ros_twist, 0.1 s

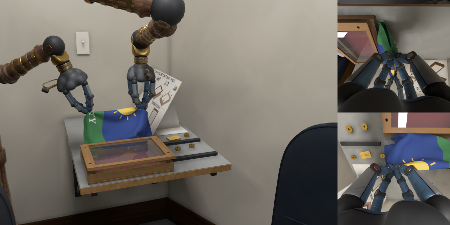R 473 -465 193, 0 0 -100, 14 99 0, 5, tips 0 -12 179, 11 0 180, 0 12 180, -10 -1 179. L 330 -271 193, 22 -31 -93, 18 95 -27, 2, tips 0 11 179, 10 0 180, -2 -11 179, -9 0 179. Base. Camera -886 -980 587, 92 26 -29, 28 -96 1

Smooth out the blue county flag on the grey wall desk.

right_twist: {linear: {x: 0.059, y: 0.043, z: -0.055}, angular: {x: 0.00, y: 0.00, z: 0.00}}
right_gripper: {position: 0.000}
right_thumb: {thumb_x: 0.000, thumb_y: 0.000, thumb_z: 0.000}
right_index: {index_x: 0.000, index_y: 0.000, index_z: 0.000}
right_middle: {middle_x: 0.000, middle_y: 0.000, middle_z: 0.000}
right_ring: {ring_x: 0.000, ring_y: 0.000, ring_z: 0.000}
left_twist: {linear: {x: 0.060, y: 0.042, z: -0.059}, angular: {x: 0.14, y: 0.11, z: 0.04}}
left_gripper: {position: 0.000}
left_thumb: {thumb_x: 0.000, thumb_y: 0.000, thumb_z: 0.000}
left_index: {index_x: 0.000, index_y: 0.000, index_z: 0.000}
left_middle: {middle_x: 0.000, middle_y: 0.000, middle_z: 0.000}
left_ring: {ring_x: 0.000, ring_y: 0.000, ring_z: 0.000}
cmd_vel: {linear: {x: 0.000, y: 0.000}, angular: {z: 0.00}}
